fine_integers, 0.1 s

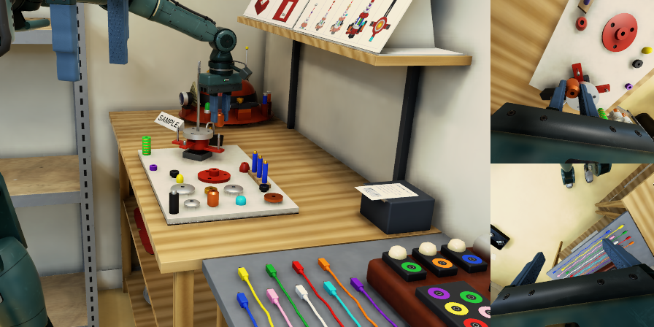R 381 -169 1176, 0 0 -100, 0 100 0, 110. L 309 712 898, -1 0 -100, -65 -76 0, 24. Base. Camera 659 -739 1273, -18 93 -32, 98 20 4
38116,-16868,117613,-8,-31413,-6,11000,30878,71205,89754,29430,-10977,-116,2447,0,0,0

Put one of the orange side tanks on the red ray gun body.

38102,-16876,117614,-6,-31414,-4,11000,30889,71148,89319,29415,-10916,-57,1458,-7,7,2
